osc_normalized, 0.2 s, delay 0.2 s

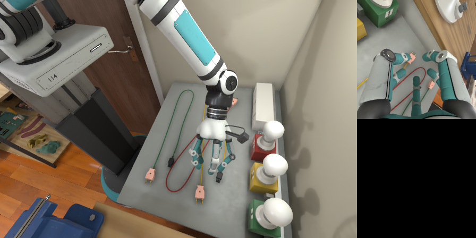R 667 -8 142, 13 -68 -72, -98 -19 0, 53, tips 0 -35 146, 33 -11 147, 20 28 147, -20 28 147, -33 -10 147. Camera 743 -192 633, -40 48 -78, 86 48 -15

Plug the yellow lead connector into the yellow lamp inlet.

[0.076, 0.071, -0.144, -0.076, -0.128, -0.176, 0.33, 0.000, 0.000, 0.000, 0.000, 0.000, 0.000, 0.000, 0.000, 0.000, 0.000, 0.000, 0.000, 0.000, 0.000, 0.000]
